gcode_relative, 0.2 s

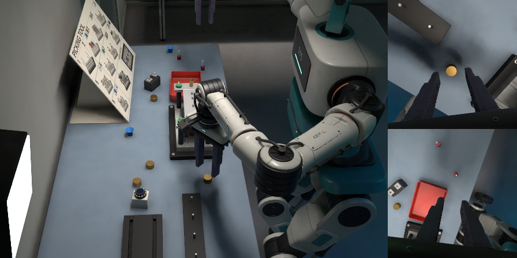R 399 -360 229, 0 0 -100, -98 -20 0, 32. L 397 177 57, 0 0 -100, 73 -68 0, 48. Base. Camera 453 1086 981, -1 -76 -65, -100 0 2

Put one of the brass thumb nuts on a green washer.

T2 G91 G1 X0.2 Y2.2 Z-5.2 A-0.1 B0.0 C0.5 S47.7
